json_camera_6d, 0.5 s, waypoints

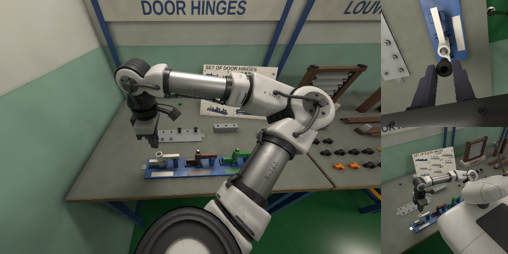R -124 49 439, -1 71 70, 4 70 -71, 22. Base. Camera 520, 0 -72 -69
{"arm": {"position": [-0.124, 0.049, 0.439], "rotation": [0.999, -0.022, 0.030, 0.037, 0.702, -0.711], "gripper": 0.022}, "base": [0.000, 0.000, 0.000]}

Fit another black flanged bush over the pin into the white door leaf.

{"arm": {"position": [-0.124, 0.070, 0.463], "rotation": [0.999, -0.023, 0.030, 0.037, 0.701, -0.712], "gripper": 0.020}, "base": [0.000, 0.000, 0.000]}
